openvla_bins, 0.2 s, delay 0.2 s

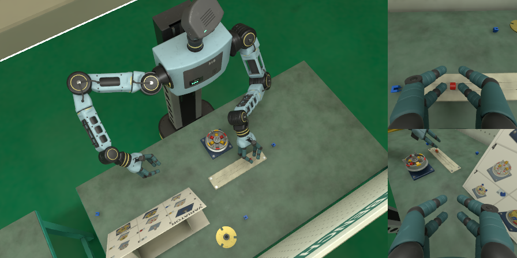R -172 173 1369, 77 30 56, -7 92 -39, 17, tips 19 -17 131, 19 16 131, -19 17 131, -19 -17 131. L 276 134 1457, 38 84 40, -87 47 -17, 20, tips 18 19 131, 19 -18 131, -19 -18 131, -19 19 131. Base. Camera 1463, -2 -39 -92

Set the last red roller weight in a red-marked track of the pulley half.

128 128 128 128 128 128 39 128 128 128 128 128 128 128 128 128 128 128 128 128 134 140 128 127 129 46 128 128 128 128 128 128 128 128 128 128 128 128 128 128 128
